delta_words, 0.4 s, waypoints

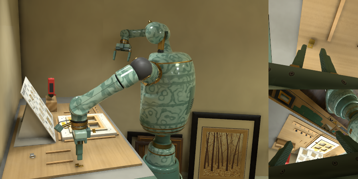R -93 205 1959, -13 92 -36, 94 0 -34, 110. L -203 507 954, 0 100 0, -34 0 94, 34. Base. Camera 1450, 1 22 98, 100 -5 0

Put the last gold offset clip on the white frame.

R right 0 L right 8 down 41 near 5 cw 3 B500500500
